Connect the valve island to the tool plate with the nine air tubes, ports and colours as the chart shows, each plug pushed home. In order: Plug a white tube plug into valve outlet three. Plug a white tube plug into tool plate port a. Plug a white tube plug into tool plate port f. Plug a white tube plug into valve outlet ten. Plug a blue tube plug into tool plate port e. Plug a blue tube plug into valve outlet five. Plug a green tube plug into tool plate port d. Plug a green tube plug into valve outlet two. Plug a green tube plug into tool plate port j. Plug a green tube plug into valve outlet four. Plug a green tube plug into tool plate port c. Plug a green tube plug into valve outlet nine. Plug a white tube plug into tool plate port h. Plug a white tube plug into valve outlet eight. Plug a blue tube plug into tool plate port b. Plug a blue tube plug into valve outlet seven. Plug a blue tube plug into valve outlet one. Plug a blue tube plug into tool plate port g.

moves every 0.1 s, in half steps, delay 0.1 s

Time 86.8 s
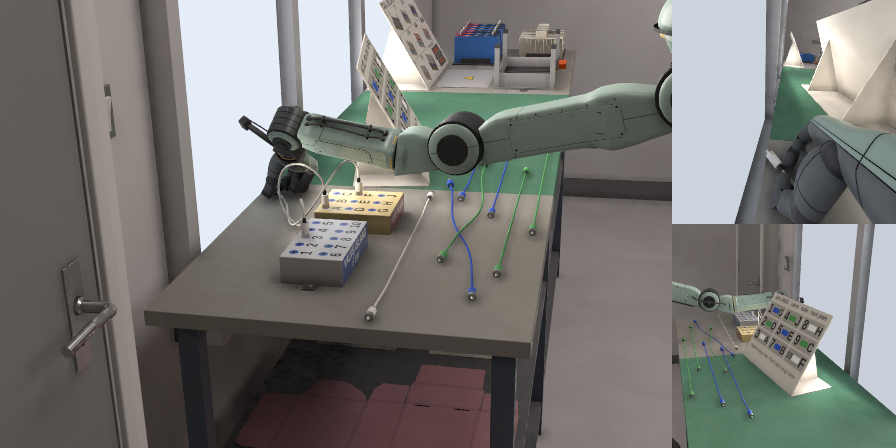C519 R460660756459588525551500586003t523540628i524572630m508552590r486548579e551613680

Ri501495500
Rt500504500i501495500
Rt500503500i501495500
Rt499503500i500498500
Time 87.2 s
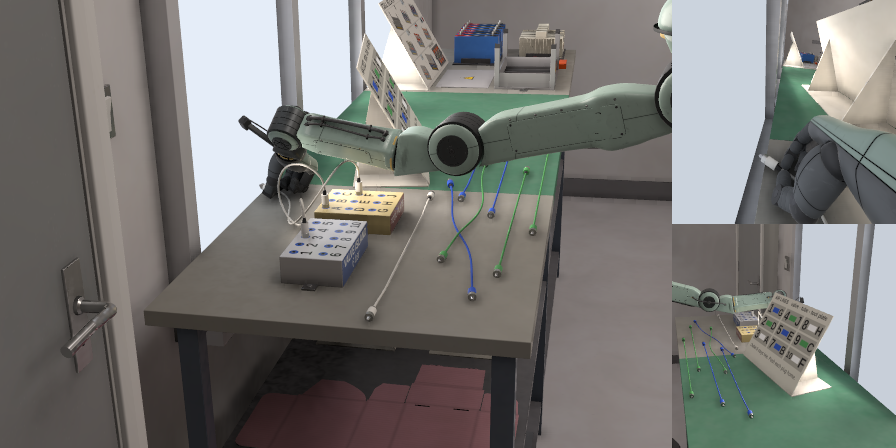C519 R460659756459588524551500586000t523545628i525566631m508552590r486548579e551613680

Rt499503500i499501499
Rt499504500
hold
Rt499504500
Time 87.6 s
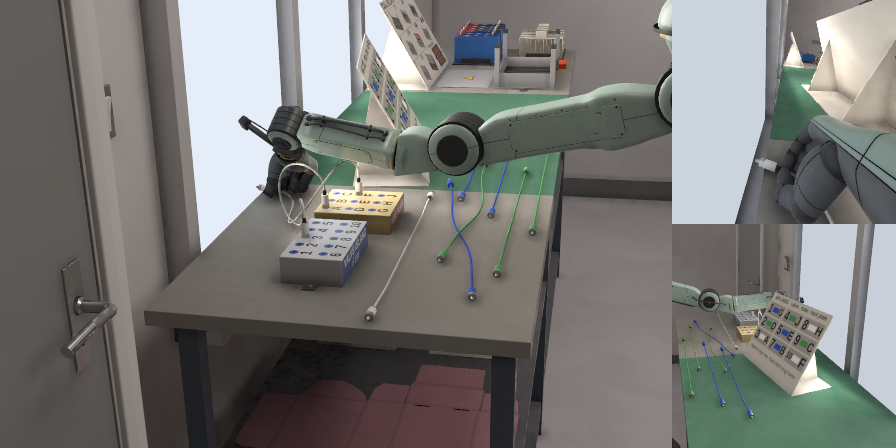C519 R460659756459588524551500586000t523548628i525567631m508552590r486548579e551613680

hold
Rt500504500
Ri500499500
Rt500504500
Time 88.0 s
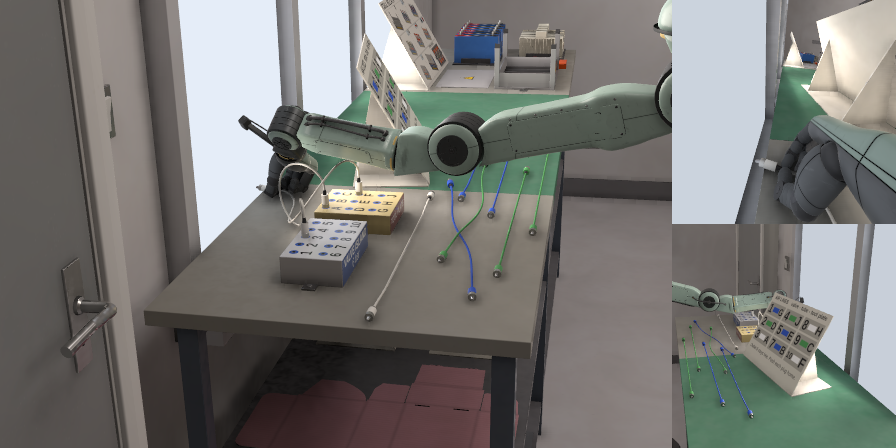C519 R460659756459588525551500586000t522550629i524568631m508552590r486548579e551613680

Rt500502498i501496498
Rt501508495i502490495m500500497r500500497
Rt502515491i503484491m500499496r500500496
Rt502517490i503483490
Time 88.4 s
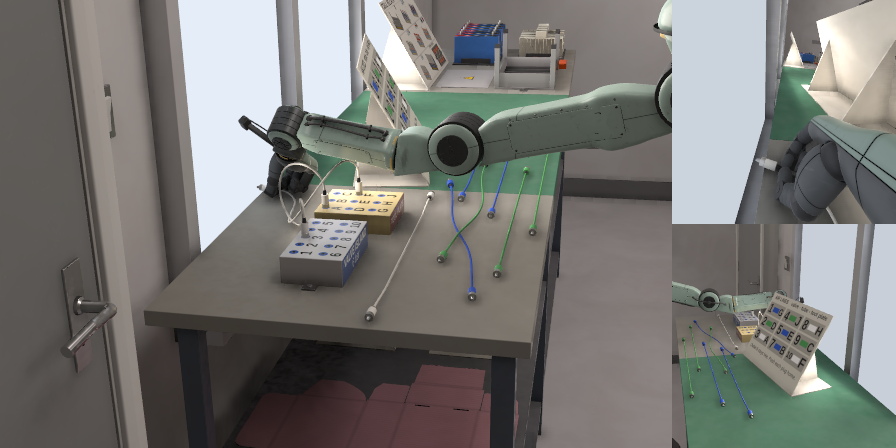C519 R460659756459588525551500586000t523550628i525567631m508552588r486548578e551613680

R500498500t502517490m500500496r500500497
R500488500t501515491i501485491m500500496r500500497
R498474501m500500496r500500497
R500464500t501510494i501489494m500500496r500501497
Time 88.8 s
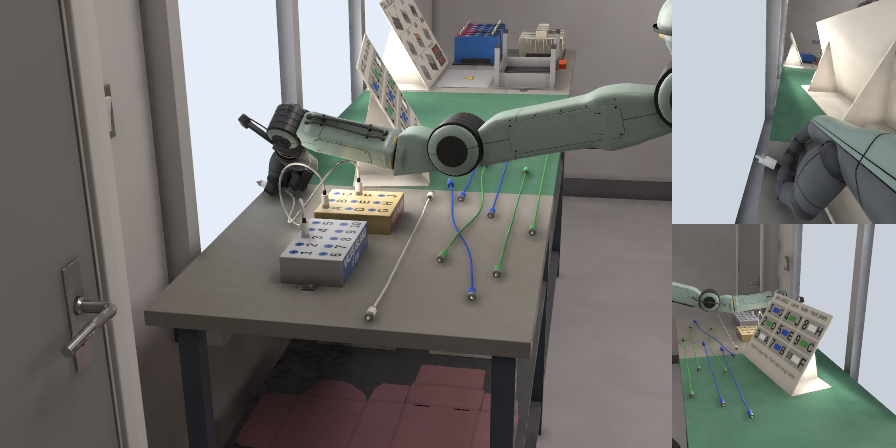C519 R460658756459588524551500586000t523550629i526567631m508552583r486548573e551613680

R500472500t500507496i500492496m500500496r500501497
Rm500500496r500501497
Rr500501497
Rm500501498
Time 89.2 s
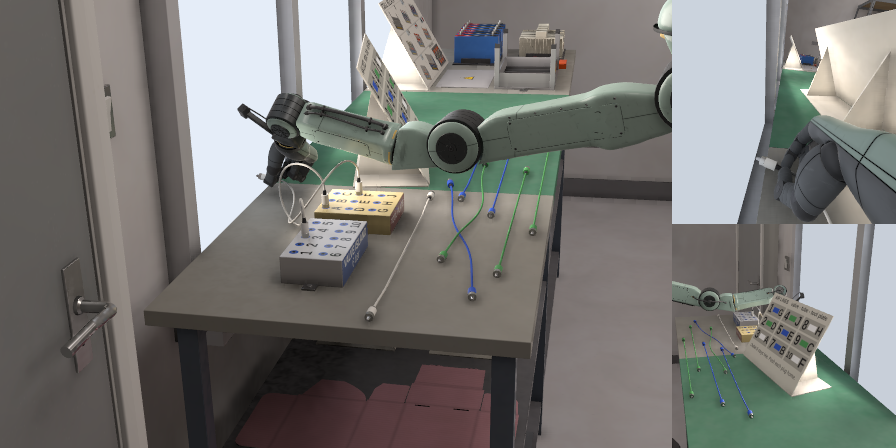C519 R460654756459588524551500586000t523550629i525567631m508552578r486550570e550612680

Rr500501498
R504500498500502500500m500502499r500502499
R520502495500510500500
R540502490500520500500m500501499
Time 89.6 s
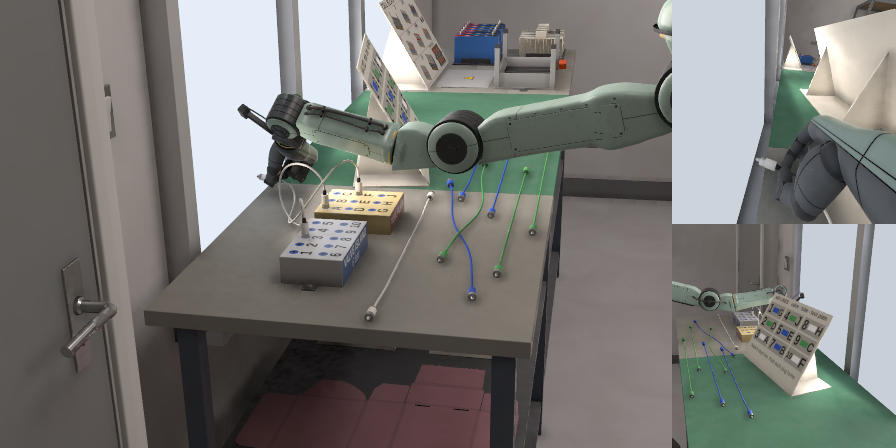C519 R461654756459588525552500585000t522550629i525567631m508554576r486552567e550612680

R555504485502528499500t501509495i502491495
R559506484502532499500t501511494i502490494
R553510486500528500500t502512493i503488493
R544512490500522500500t502514492i503487492
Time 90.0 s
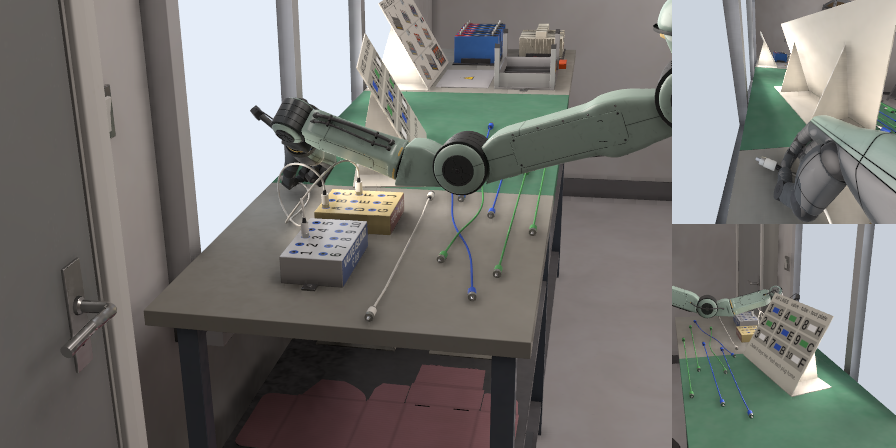C519 R473655753465587534569500573000t523550629i525567631m508554575r486552567e553622678

R532516494499518498500t502516491i502485491
R524516495499514498500t500516490
R518514496499510498500t499514492i496488493m500500501
R514512496500508500500t501512493i500489494
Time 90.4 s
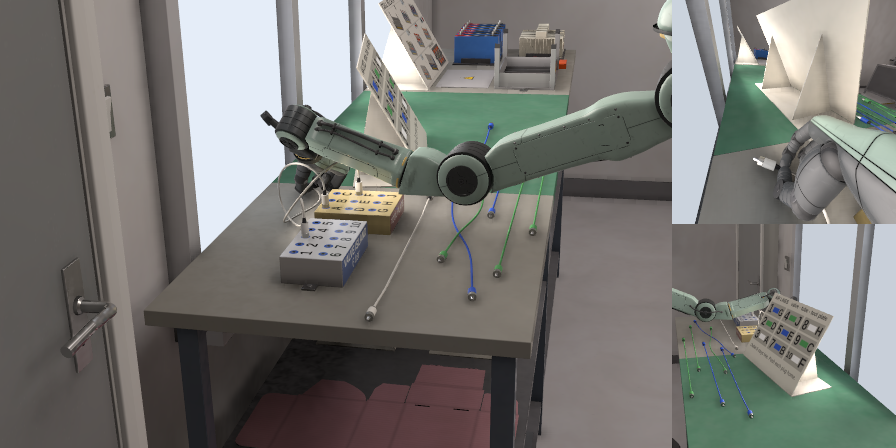C519 R480658752469588537577500564000t523551629i526566631m508554576r486552567e554626677

R508506498t501506495i501494495m500499503r500499502
Rt500494499i499504498m500499507r500497507
Rt500484501i498512499m500499512r500498507
Rt500483501i498513501m500499509r500499507
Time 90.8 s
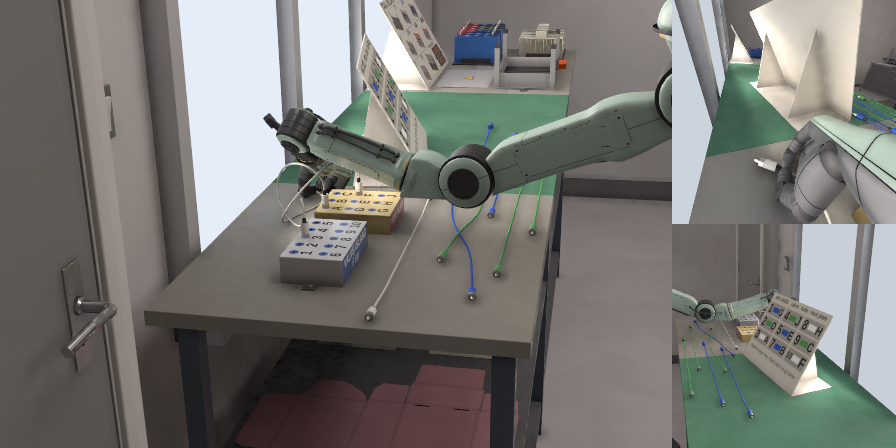C519 R481659752470587538579500562000t523548628i525568629m508553581r486550572e555627676

Ri498510501m500500506r500499506
Ri499503500r500499505
Rt500499500
hold
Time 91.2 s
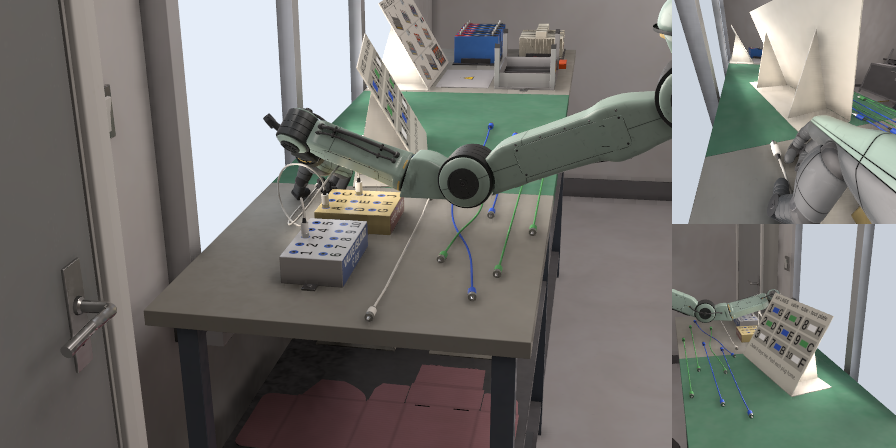C519 R481659752470588538579500562014t522533629i523580630m508553589r486549579e555627676

hold
hold
hold
hold
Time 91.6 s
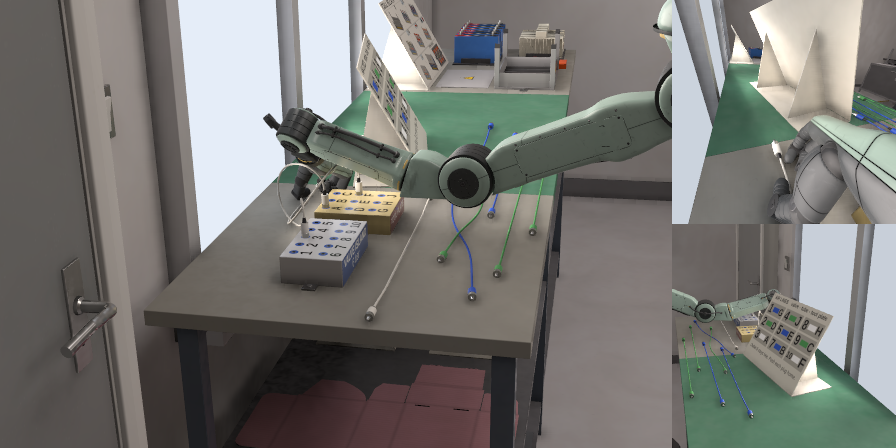C519 R481659752470588538579500562014t522533629i523580630m508553589r486549580e555627676

hold
hold
R500496500
R500484500e498484501
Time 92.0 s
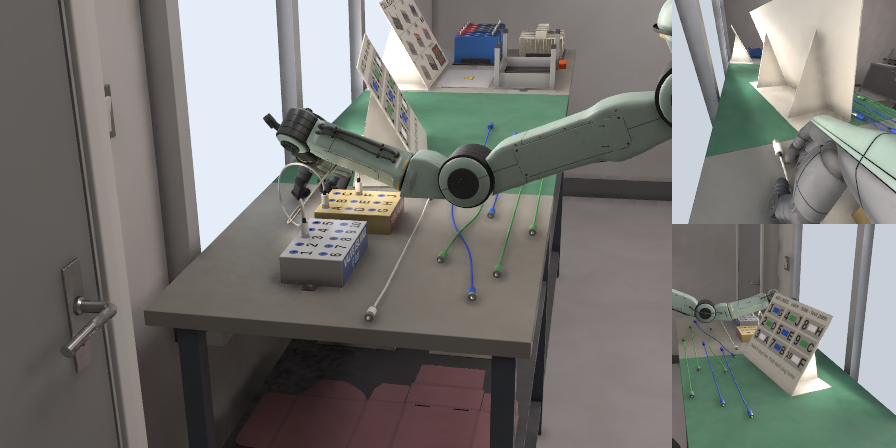C519 R481659752470588538579500562014t522533629i523580630m508553589r486549580e555627676

R500468500e500466500
R500454500e500454500
R502450499e498454501
R500448500e498454501
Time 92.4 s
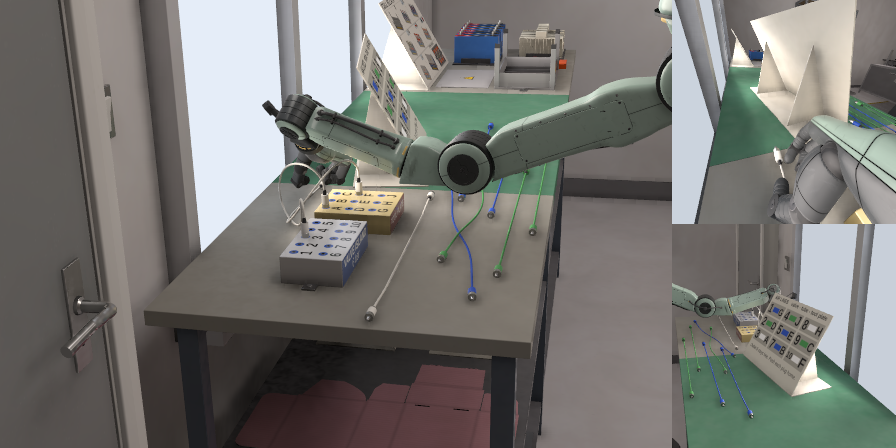C519 R481651752470588538579500562014t522533629i523580630m508553589r486549580e555621676

R500454500e498456501
R500464500e500458500
R500482500e502472499
hold
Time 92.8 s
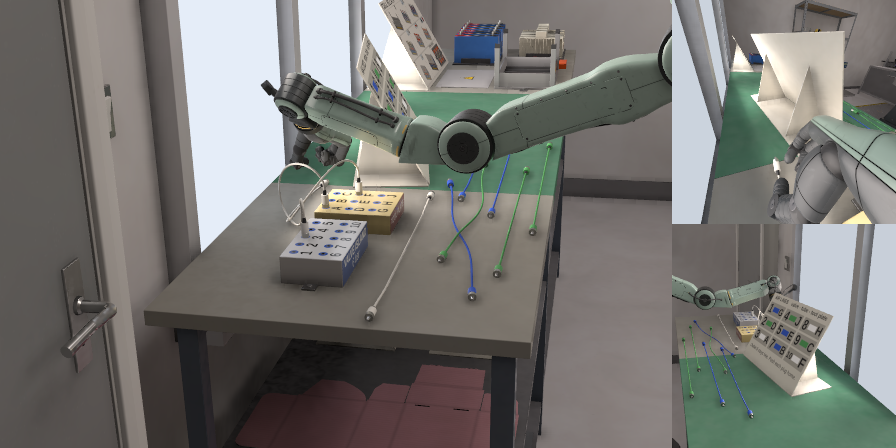C519 R481642752470588538579500562014t522533629i523580630m508553589r486549580e555611676

hold
hold
hold
R504498498
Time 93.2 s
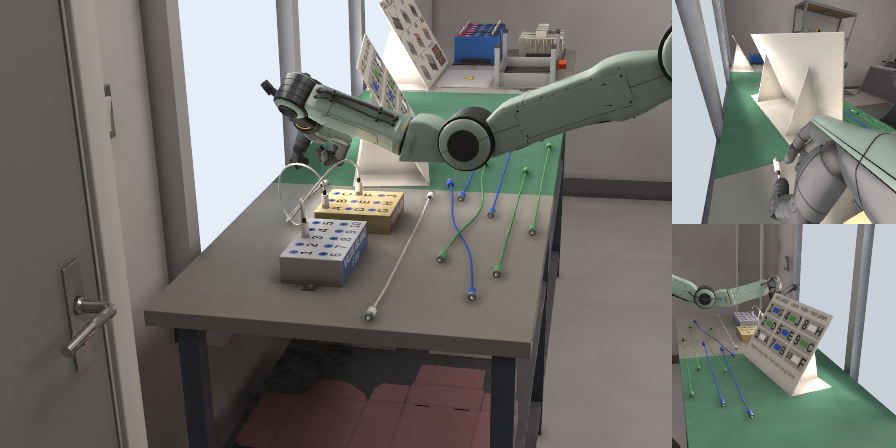C519 R481642752470588538579500562014t522533629i523580630m508553589r486549580e555610676

R514508493500494500500
R528520489500488500500
R532524489500486500500
R531520490500488500500
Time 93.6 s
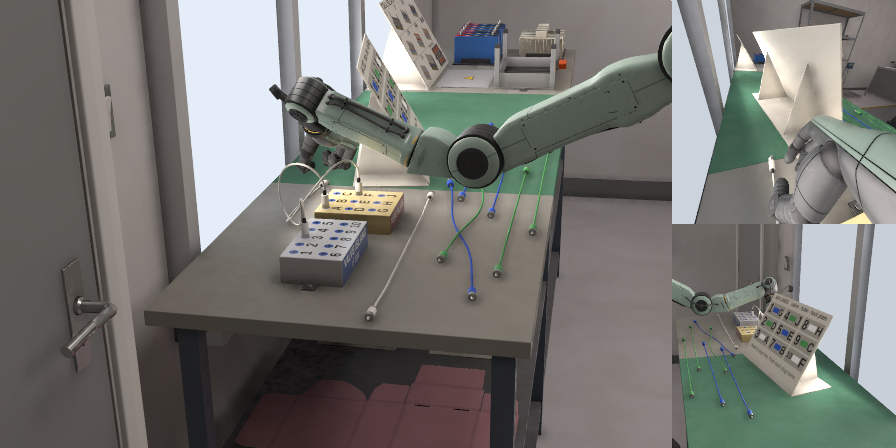C519 R485645750468588536575500566014t522533629i523580630m508553589r486549580e559618675

R519512493
R505504497502498499500
hold
hold
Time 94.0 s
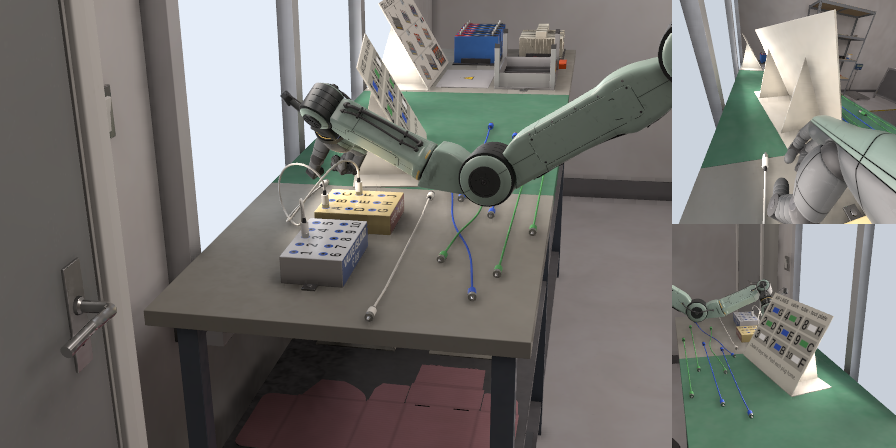C519 R489647749466587535572500570014t522533629i523580630m508553589r486549580e564626674

R496510520500506500500t500498500i500502501
R494518538498512501500
R493524547498516501500t500498500i500502500
R493526547500516500500
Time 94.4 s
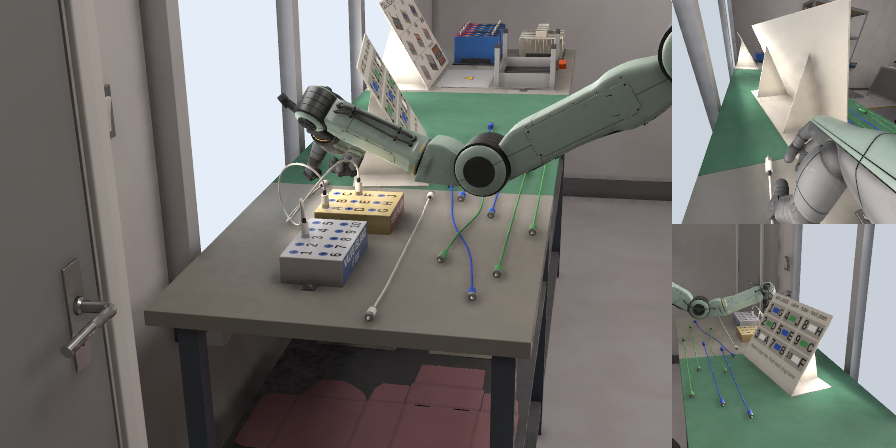C519 R488650755469588537576500565016t522531629i523581631m508553589r486549580e562622676

R494524540500514500500
R497524530501510502500
R497524521501506502500
R498522514
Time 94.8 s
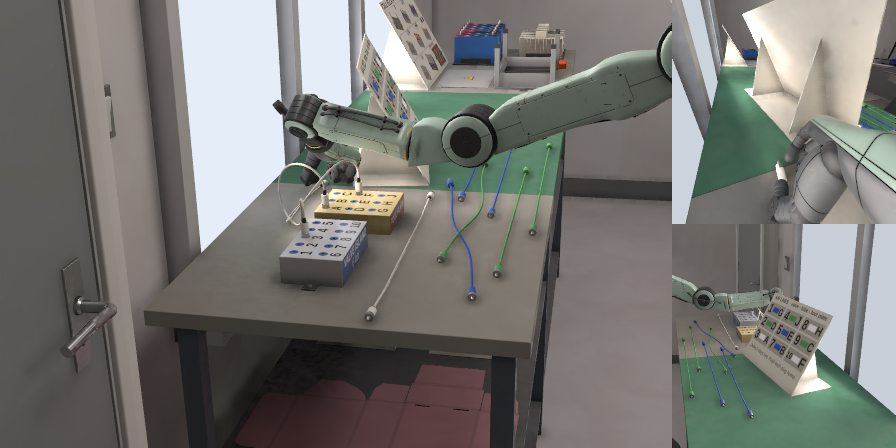C519 R487656763472587540582500557017t522531629i523582630m508553589r486549580e557610682

R500516509
R500514504
R499508503
hold
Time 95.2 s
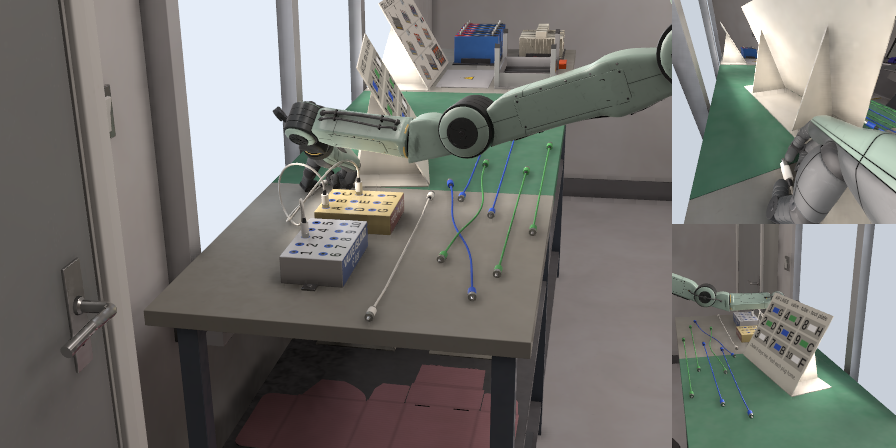C519 R486659765472587540582500557017t522531629i523582630m508553589r486549580e556606683

hold
Rt500501500
Rt500504500i500496500
Rt499505500i500495500
hold
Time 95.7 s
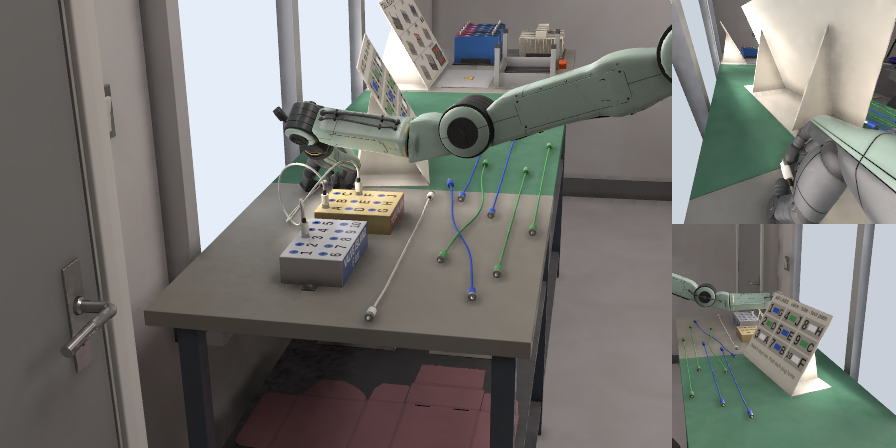C519 R486659765472587540582500557014t523533629i523580630m508553589r486549580e556606683

Rt499499500i500499500
Rt500505498i501494497m500500498r500500498
Rt501512495i502488494m500499496r500500496
Rt502516494i503485493
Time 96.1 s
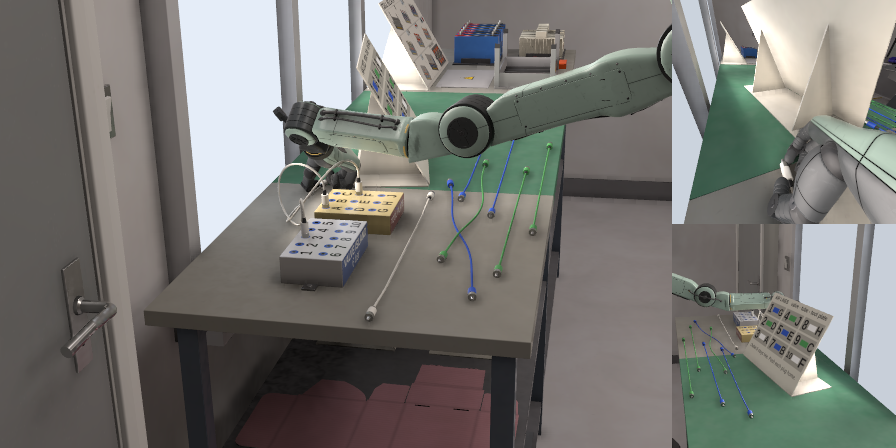C519 R486660765472587540582500557012t523534628i523578630m508553588r486549579e556606683

Rm500500496r500500496
R500494500t500507498i501494499m500500496r500500497
R500486500t500503500i500496500m500500496r500500497
R500476500t500500501i500498500m500500496r500501497
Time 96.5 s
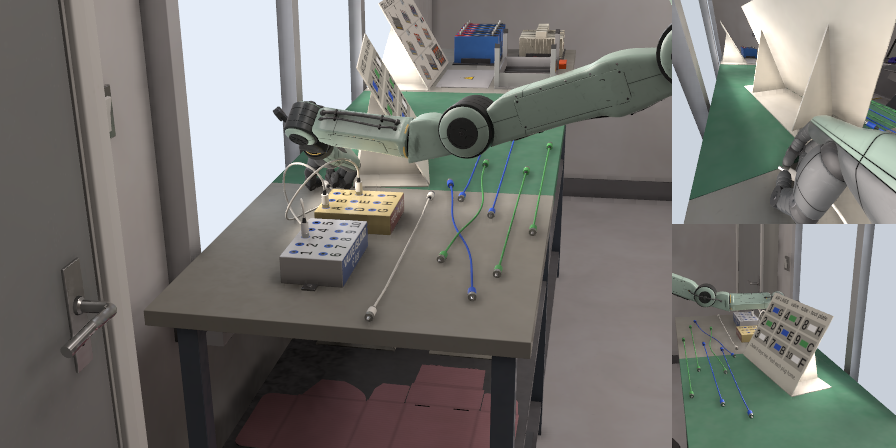C519 R486659765472587540582500557000t523543626i525571628m508552583r487549574e556606683

R500466500t500503500i500495499m500500496r500501497
R500472500500502500500t501505499i501494499m500500496r500501497
Rm500501497r500501497
R500498500t501507498i501494498m500501498r500501497
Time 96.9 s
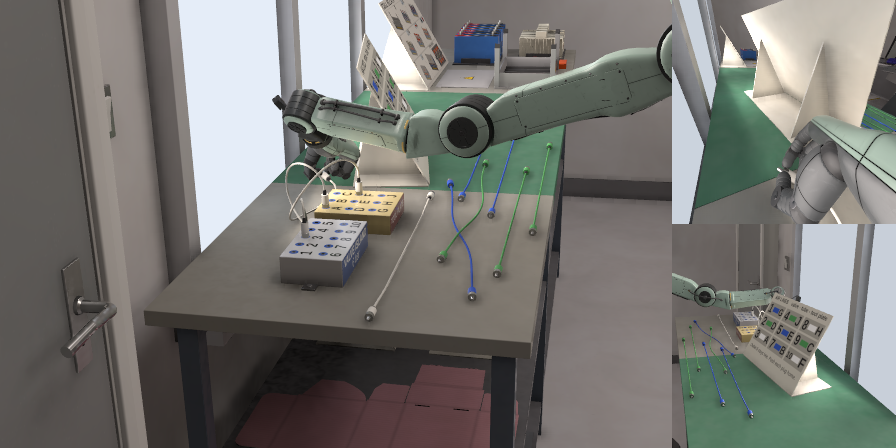C519 R486653765472587540583500556000t523542628i524569630m508552578r486550570e556606683

Ri501493497m500502498r500501498
Rt501508497r500501499
hold
R498496496500498500500
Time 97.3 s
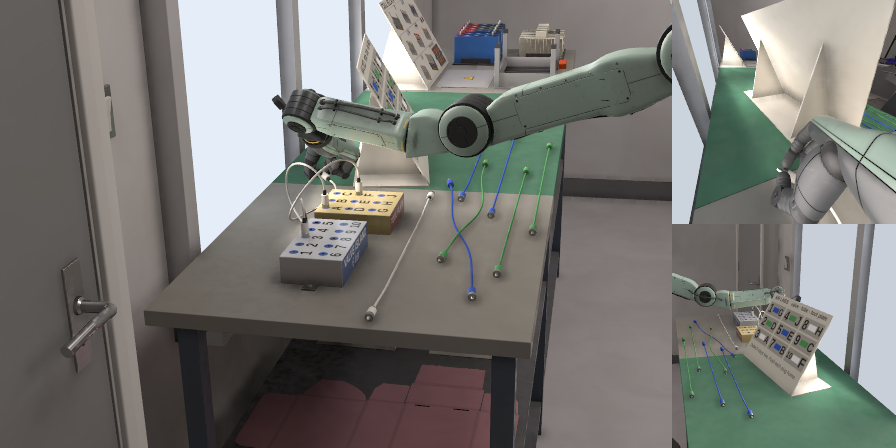C519 R486653765472587540583500556000t523542628i524569630m508554575r486551568e556606683

R490482487499490498500
R481466474497482499500
R471448456496472497500
R463436444498464496500t502510496i502491496
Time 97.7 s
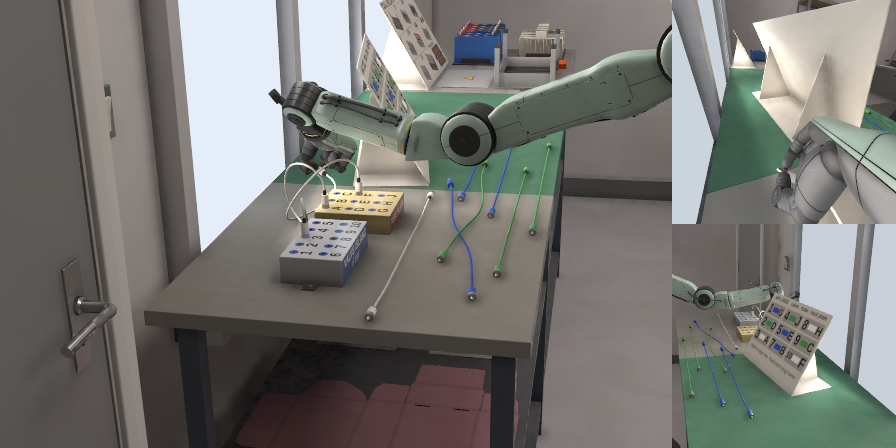C519 R483648760469588536576500565000t523542628i524569630m508554575r486551568e557609682

R457432432498458496500t502509496i502492496
R453432423496454495500t502510495i502490495
R450436413496452495500t502512494i502488494
R453442409497452495500t502514493i502487493
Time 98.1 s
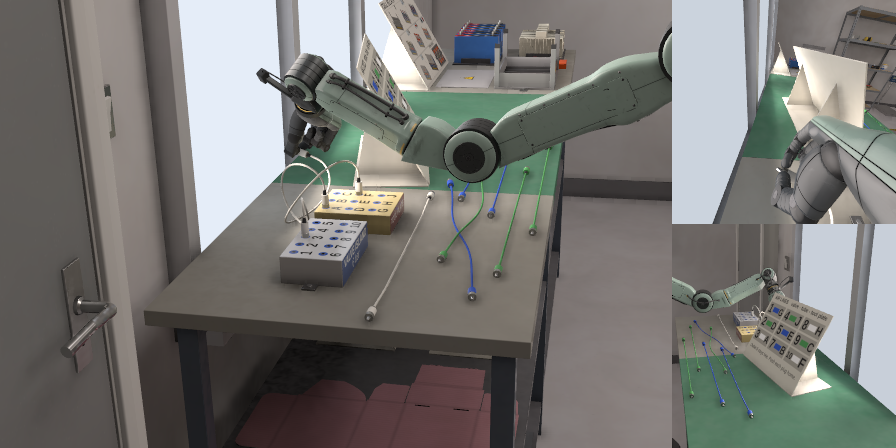C519 R473633744463590522551500586000t523543629i525569631m508554575r486551568e557615675

R454456402497450495500t502515492i502485492
R455468395498450496500t502517491i502484490
R459482393498452496500
R462494390498454496500t503515492i503486491
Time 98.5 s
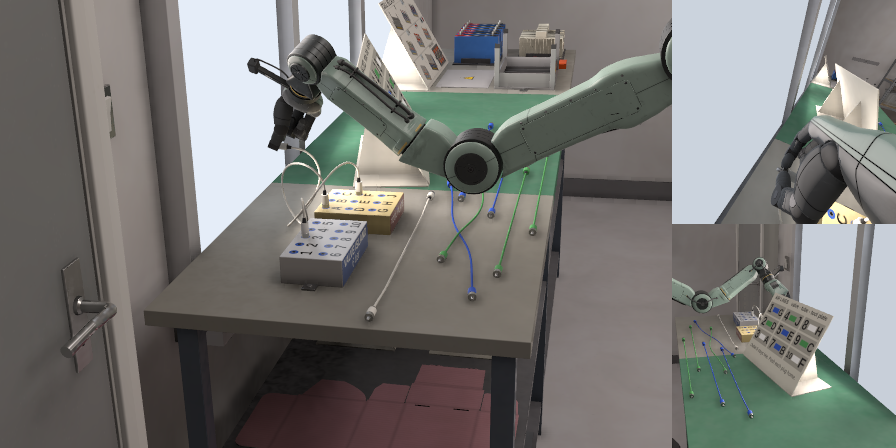C519 R463624720461592507515499599000t523543629i526569631m508554575r486551568e556618667

R465506388499454498500t502516491i500484490
R469516386499456498500t503516491i499483489
R472522387499456498500
R472528387498456501500
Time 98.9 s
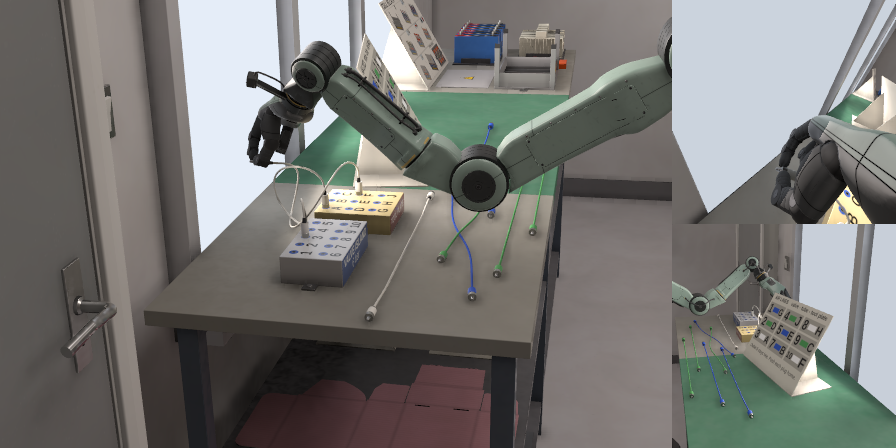C519 R456626694463593493480499598000t523543629i527569631m508554575r486551568e557622658

R473532389498456501500
R474534388499456498500
R477536389500456500500
R478540391498456501500
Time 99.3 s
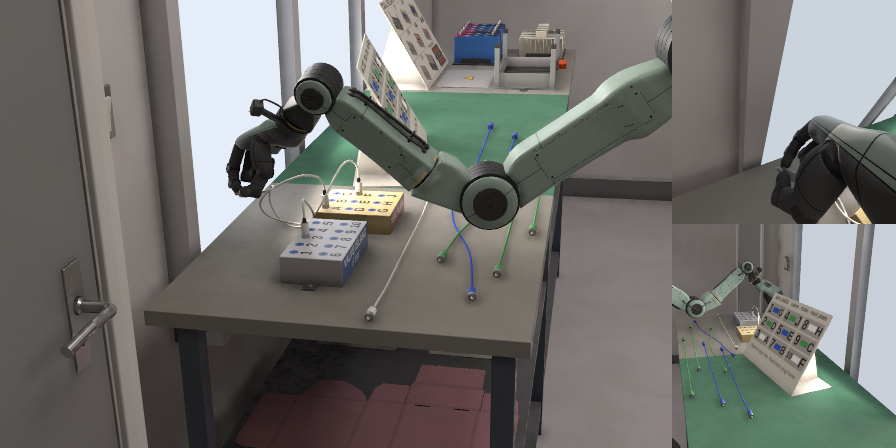C519 R451633668469593482448499586000t523543629i526569631m508554575r486551568e559628650

R480542390498458501500
R480544392498458501500
R481544398498460501500
R484542408498464501500
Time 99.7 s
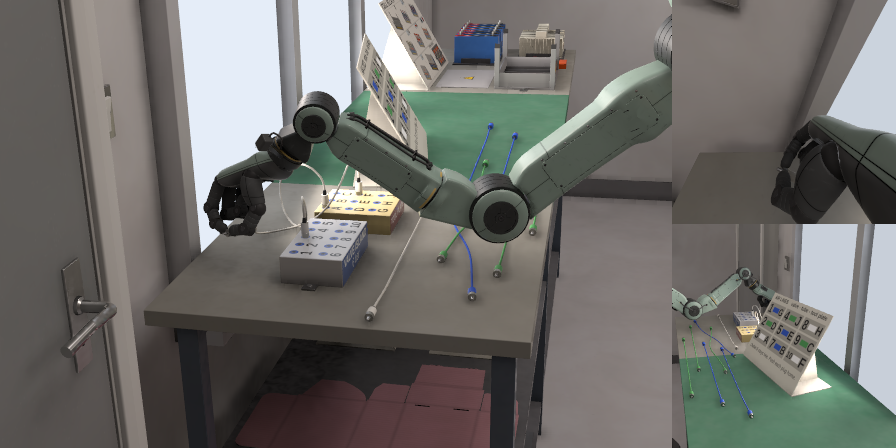C519 R447642643476593473423499564000t523543629i526569631m508554575r486551568e562631643

R487540424496468502500
R490538441496476502500
R492538460498484501500
R495536476498490501500t504517491i502484490
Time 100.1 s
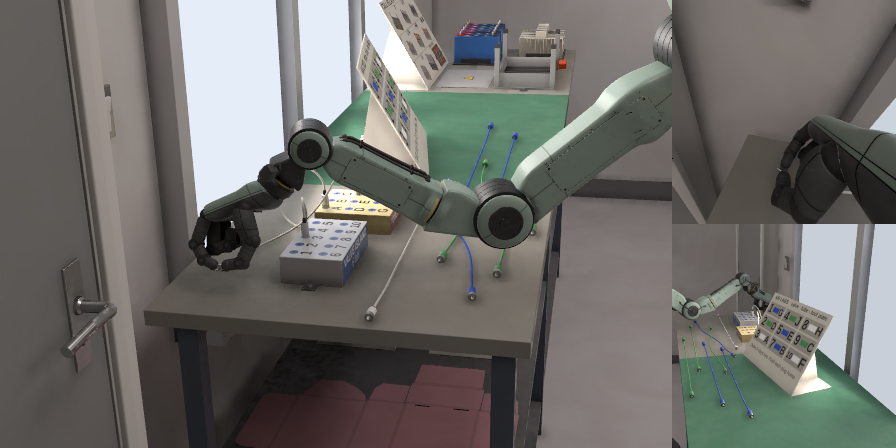C519 R444651627483593467411499546000t523543629i526569631m508554575r486551568e563632639

R497534488
R499528494500498500500t504515492i502486491
R499522498500498500500t503510495i502490494r500501499
R500516500t503507497i502493496
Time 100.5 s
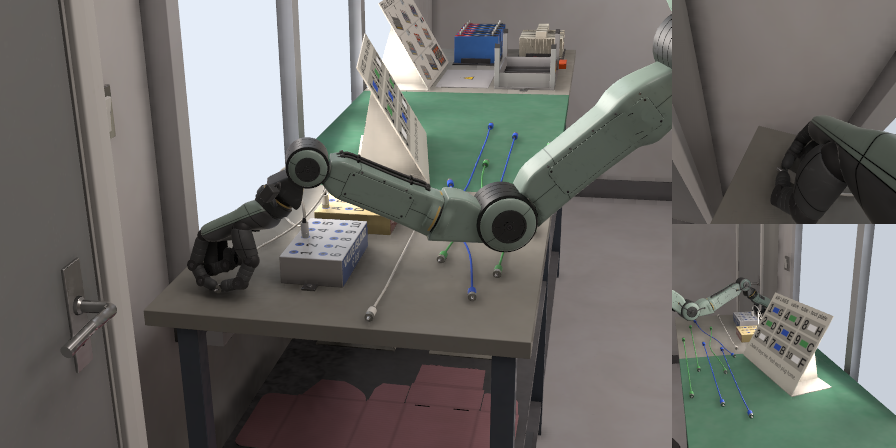C519 R444658624484593467409500542000t524543629i524569631m508554575r486551568e564634638

R501510502i501493496
hold
Rt501508496i501492495
Rt501510495i502491494
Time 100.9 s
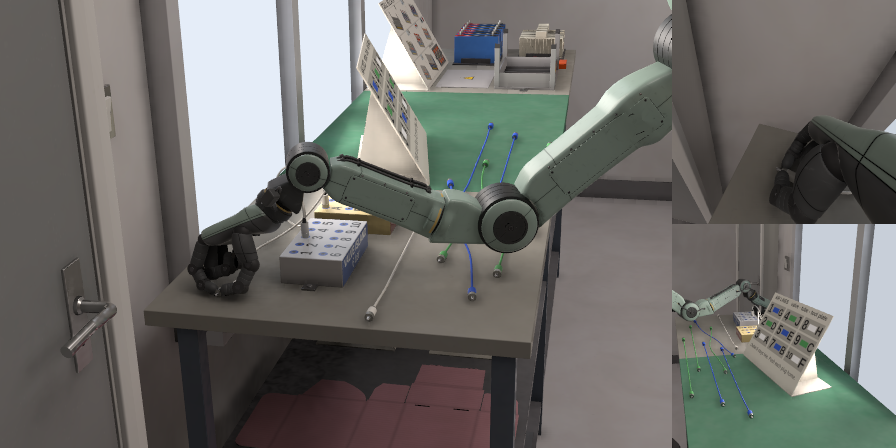C519 R444659624484593466409500542000t525543629i524569631m508554575r486552567e564634638

Rt501508496i501493496
Rt500502499i500498499
R500502500t500499500i500500501
Ri500501500
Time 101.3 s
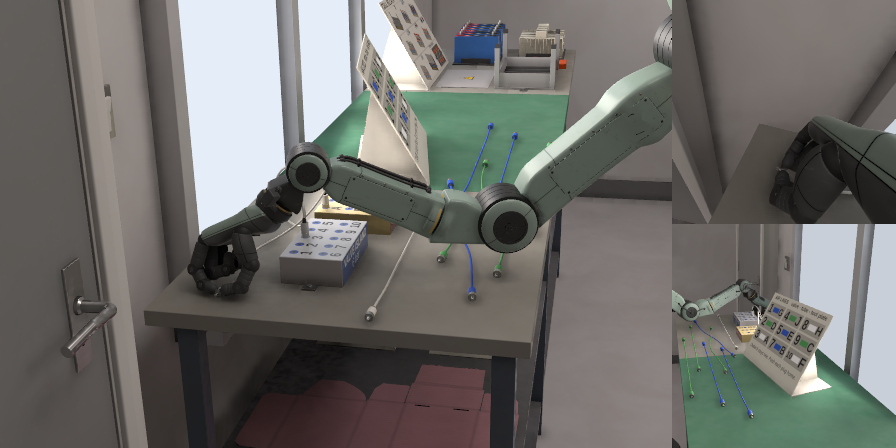C519 R444659624484593466409500542000t525543629i524569631m508554575r486552567e564634638

Rt500498500
Ri500502500
Rt500496500i499504500
Rt499491502i499509500m500499505r500498504
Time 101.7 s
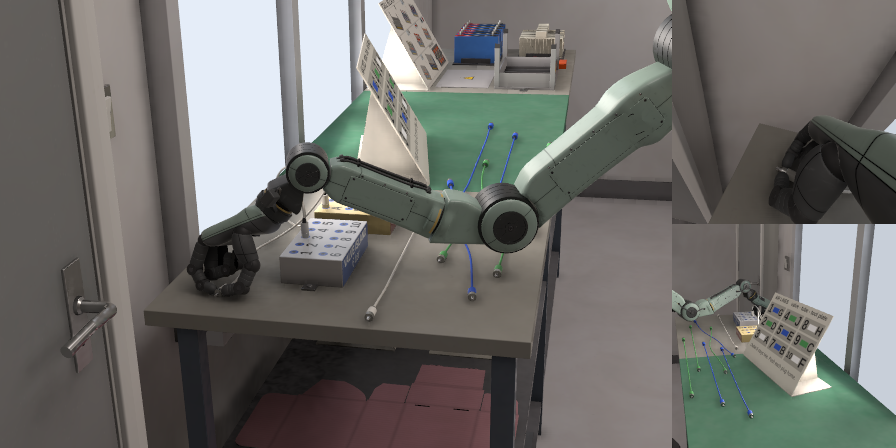C519 R444659624484593466409500542003t525541628i524571631m508554575r486552567e564634638

Rt499492501i499509500m500499507r500496507
Rt498496500i499505500m500500507r500497509
Rt498499499m499500507r500498507
Rm499499506r500500505
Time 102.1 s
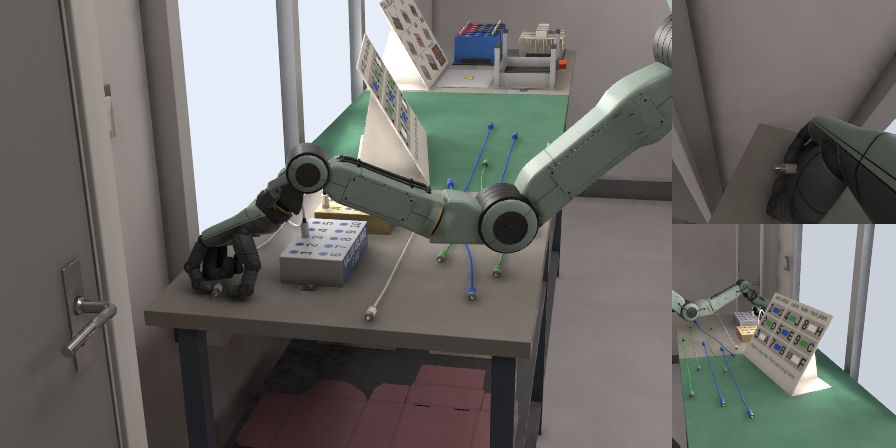C519 R444659624484593466409500542014t523533629i523580631m508554583r486549575e564634638

Rm500499505r500500503
Rr500500502
Rm500500502
Rr500500501
hold
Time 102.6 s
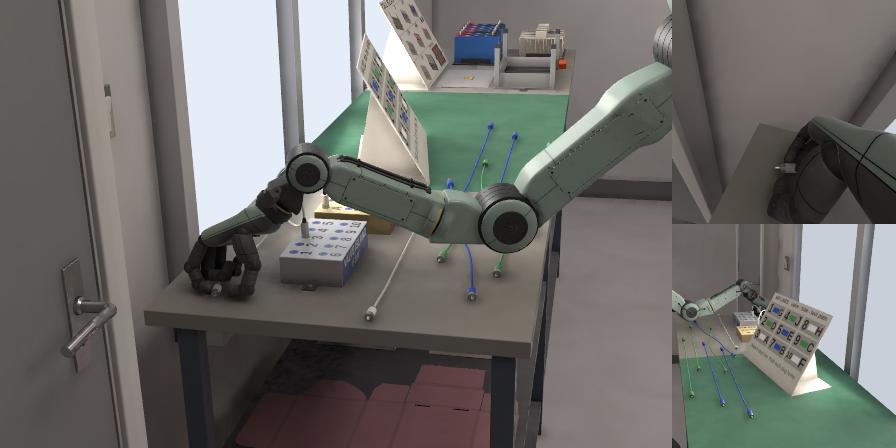C519 R444659624484593466409500542014t522533629i523580631m508552589r487548579e564634638

R500496500
R500480500
R502464504498500501500
R508462512496500502500
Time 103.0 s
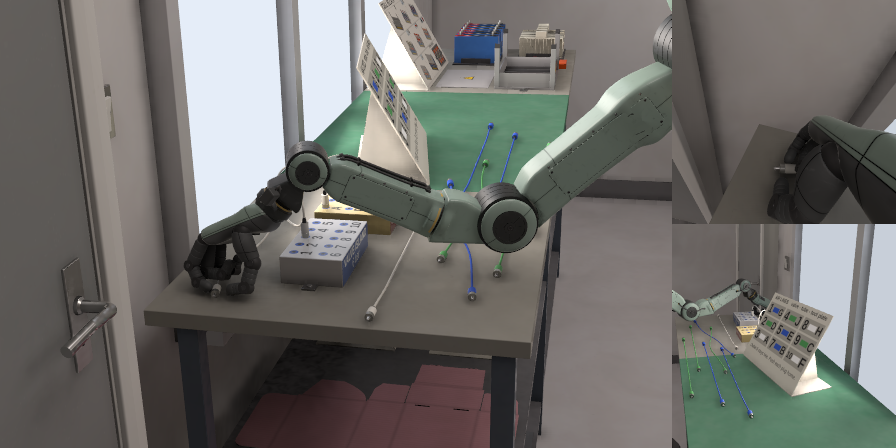C519 R444657624484593466409500542014t522533629i523580631m508552589r486548580e564634638

R513466523495500503500
R523474540491500504500
R527478554487500506500
R525484548486500504500
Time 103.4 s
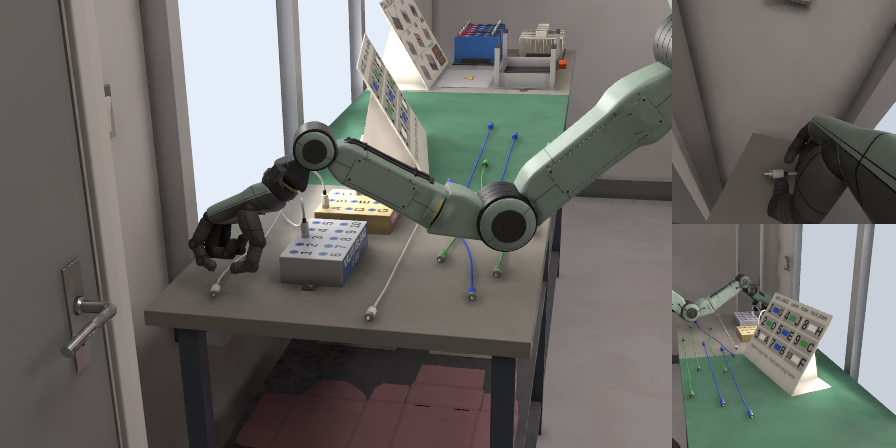C519 R447650629482591463409499542014t522533629i523580631m508552589r486548580e565635642

R516488534490500502500
R508494516
hold
hold
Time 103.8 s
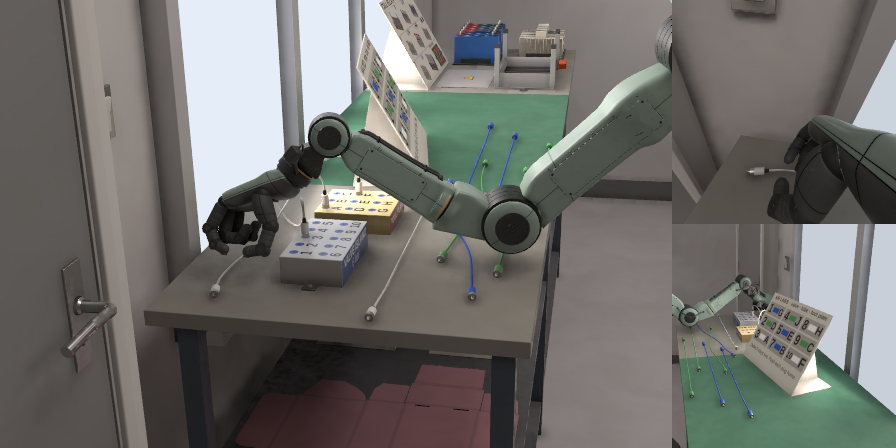C519 R450647637479587456409500542014t522533629i523580631m508552589r486548580e568638647

R493506494500486500500
R484512490500474500500
R475518485500464500500
R472524478500454500500i500499500
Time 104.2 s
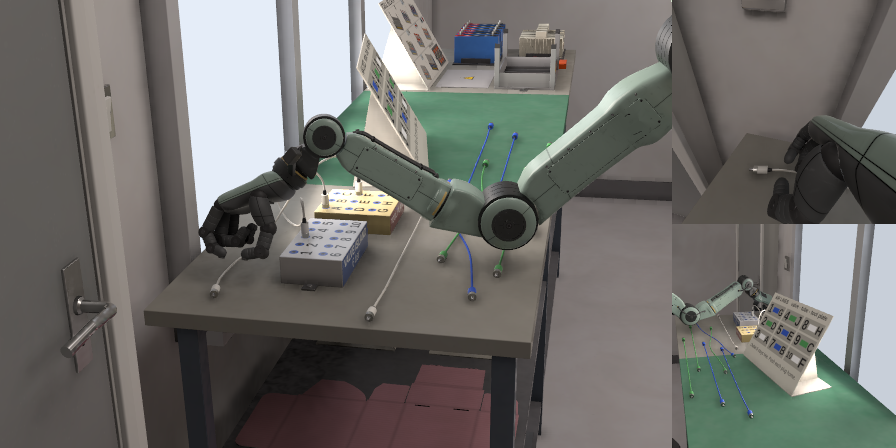C519 R449648636484588455406500533014t522533629i523580631m508552589r486548580e566636649

R472526478498456501500t500502500
R475526481498462501500t500504499i501496498m500500499r500500499
R481528482501470502500t500502500i501497500m500500501r500500501
R485526487501482502500t500503499i501496499m500500499r500500499
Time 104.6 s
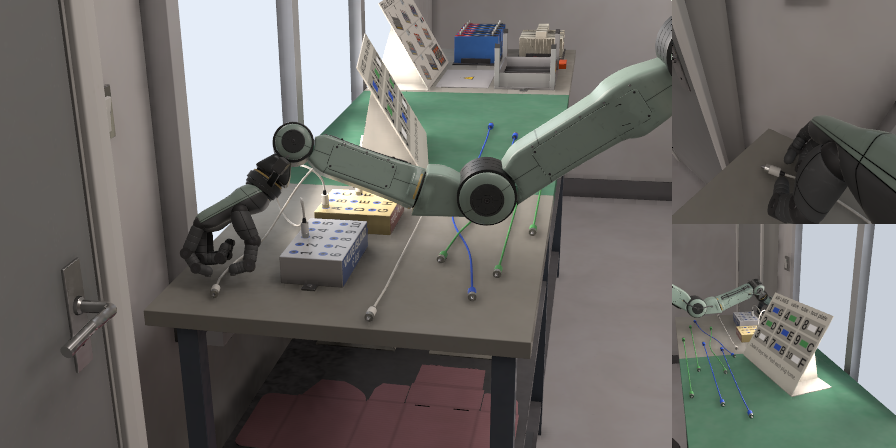C519 R444654631500587452400501501011t522535628i523578630m508552589r486548580e557625652

R489522492500490500500t500498501i500500501m500500501r500500501
R496518495t500499500i500499500
R497512499t500503498i500495498m500500498r500500498
Rt500502500i500497500m500501500r500500499
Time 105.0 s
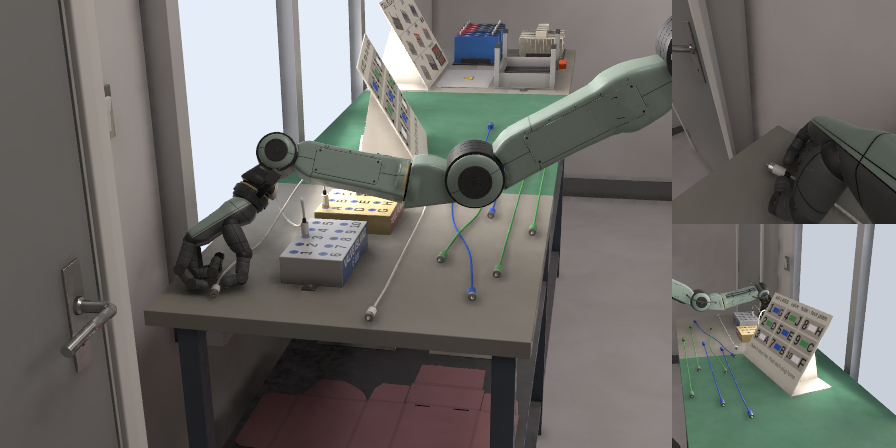C519 R442659629505588452400501491010t522535629i524576630m508552590r486548580e554619653

Rt499504501i500496501
Ri500497501m500500501r500500501
R501504497500498500500i501496501
Rt500503500i501495500
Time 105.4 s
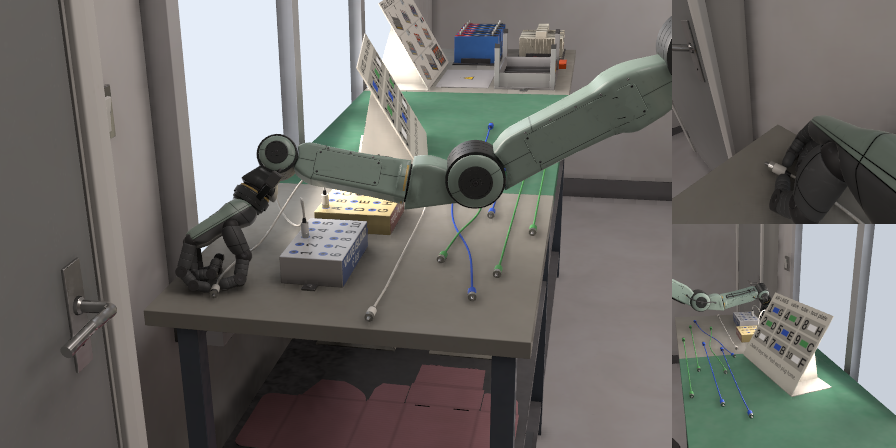C519 R442659629505588452400500491004t522539628i524571631m508553589r486548579e554619653

R500504500t500503500i500499500
Rt501504498i501495497m500500499r500500499
Rt501511494i502489493m500500496r500500497
Rt502515492i503484490r500500496
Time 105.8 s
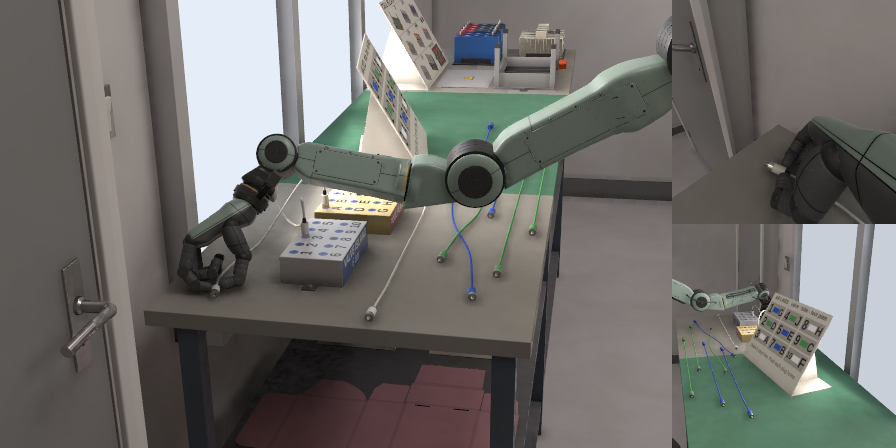C519 R442659629505588452400500490001t523541628i525569631m508552589r486548579e554619653

R500498500m500500496
R500492500t502516493i503484491m500500496r500500497
R499480498t501512495i501487493m500500496r500500497
R500466500t501508497i501491496m500500496r500500497
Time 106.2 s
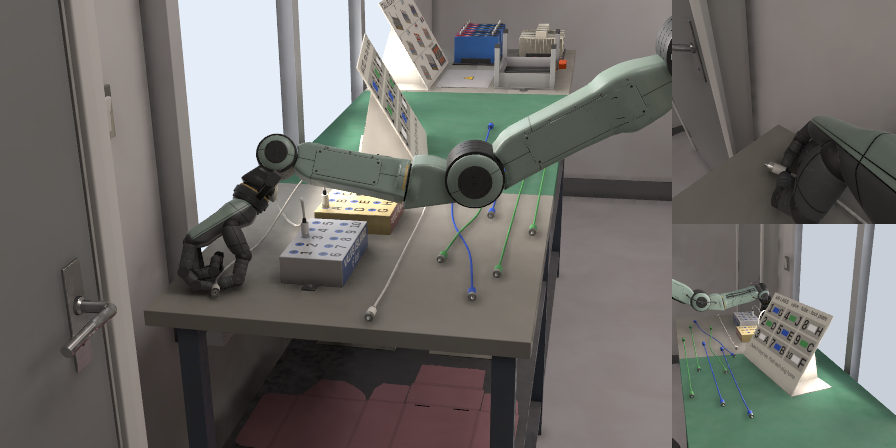C519 R442659629505588452400500490000t522542627i525568630m508553584r486548575e554619653

R500468500t501506498i501493497m500500496r500501497
R500482500r500501497
Rm500500497r500501497
hold
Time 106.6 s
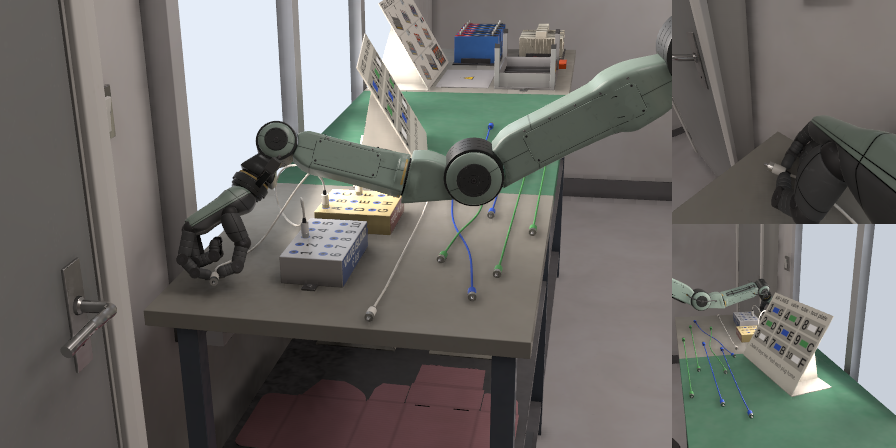C519 R442653628505588452400500490000t522542628i524568631m508553579r486549571e553618653

Rm500501498r500501498
R500498500
R500490500e502494499
R500480500i502493496r500501499e502484499
